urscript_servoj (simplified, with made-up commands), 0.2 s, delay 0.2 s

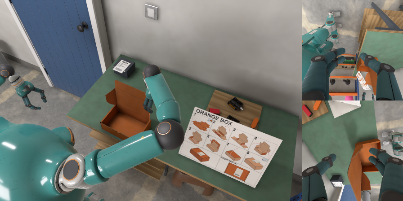R joints 123 79 -103 100 -74 77 57, 505 -297 302, 16 -3 -99, -95 26 -16, 81, tips 0 -50 145, 12 49 147, -12 48 147. L joints 7 66 18 126 -79 96 37, 304 307 183, 1 -50 -87, 100 0 1, 36, tips 0 27 146, 12 -26 146, -12 -26 146. Torso joints 468. Base. Camera -103 -554 1161, 56 26 -79, 43 -90 1
right: servoj([2.1486, 1.3766, -1.8057, 1.7529, -1.2901, 1.3434, 1.0012])
right: rq_move(91)
right: set_thumb([0.000, -0.050, 0.145])
right: set_index([0.012, 0.049, 0.147])
right: set_middle([-0.012, 0.048, 0.147])
left: servoj([0.1235, 1.1472, 0.3093, 2.2050, -1.3758, 1.6718, 0.6442])
left: rq_move(182)
left: set_thumb([0.000, 0.027, 0.146])
left: set_index([0.012, -0.026, 0.146])
left: set_middle([-0.012, -0.026, 0.146])
set_torso([0.468])
set_base([0.000, 0.000, 0.0000])

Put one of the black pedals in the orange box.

right: rq_move(89)
right: set_middle([-0.012, 0.049, 0.147])
left: servoj([0.1239, 1.1474, 0.3089, 2.2060, -1.3760, 1.6716, 0.6454])
left: rq_move(183)
left: set_thumb([0.000, 0.028, 0.146])
left: set_index([0.012, -0.025, 0.146])
left: set_middle([-0.012, -0.025, 0.147])
set_base([-0.004, -0.023, 0.0318])
